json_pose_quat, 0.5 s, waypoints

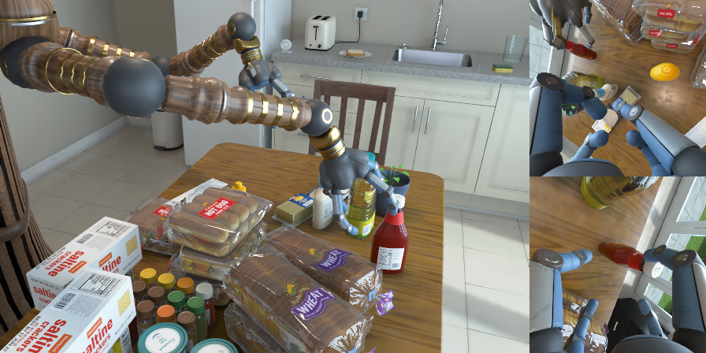R 778 -690 210, 48 -19 -85, 29 -89 36, 128, tips 0 -73 179, 74 0 179, 0 74 179, -73 1 179. L 682 -361 339, 15 -47 -87, -97 -25 -3, 15, tips 0 0 178, 35 0 132, 0 -35 132, -34 0 132. Camera 100 -1488 817, 39 80 -46, 90 -44 1
{"right": {"position": [0.778, -0.690, 0.210], "rotation": [0.147, 0.944, 0.189, 0.226], "gripper": 0.128, "thumb": [0.000, -0.073, 0.179], "index": [0.074, 0.000, 0.179], "middle": [0.000, 0.074, 0.179], "ring": [-0.073, 0.001, 0.179]}, "left": {"position": [0.682, -0.361, 0.339], "rotation": [0.144, 0.762, -0.596, 0.210], "gripper": 0.015, "thumb": [0.000, 0.000, 0.178], "index": [0.035, 0.000, 0.132], "middle": [0.000, -0.035, 0.132], "ring": [-0.034, 0.000, 0.132]}}

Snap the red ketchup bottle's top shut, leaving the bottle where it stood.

{"right": {"position": [0.761, -0.707, 0.282], "rotation": [0.145, 0.944, 0.190, 0.226], "index": [0.074, -0.001, 0.179], "ring": [-0.074, 0.001, 0.179]}, "left": {"position": [0.682, -0.361, 0.338], "index": [0.034, 0.000, 0.133]}}
